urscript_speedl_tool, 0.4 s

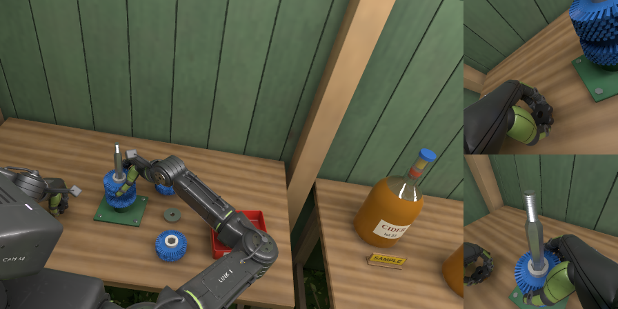R -210 782 717, -61 78 -11, -19 -1 98, 81, tips 16 1 125, 21 97 126, 4 97 125, -12 92 122, -27 93 108. L -381 869 668, 0 100 0, 10 0 -99, 24, tips 14 -27 124, 26 -66 126, 4 -66 125, -10 -43 56, -22 -42 51. Base. Camera 1674, 10 66 75, 99 -15 0

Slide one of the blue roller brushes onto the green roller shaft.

speedl(in_tool([0.000, 0.000, 0.000, 0.00, 0.00, 0.00]), a=5) # right
rq_move(0) # right
set_thumb([-0.003, -0.149, 0.012]) # right
set_index([0.003, 0.091, -0.003]) # right
set_middle([0.000, 0.065, 0.002]) # right
set_ring([0.000, 0.054, -0.001]) # right
set_little([-0.003, 0.027, -0.014]) # right
speedl(in_tool([0.000, 0.000, 0.000, 0.00, 0.00, 0.00]), a=5) # left
rq_move(231) # left
set_thumb([0.000, 0.000, 0.000]) # left
set_index([0.000, 0.000, 0.000]) # left
set_middle([0.000, 0.000, 0.000]) # left
set_ring([0.000, 0.000, 0.000]) # left
set_little([0.000, 0.000, 0.000]) # left
set_base([0.000, 0.000, 0.000])
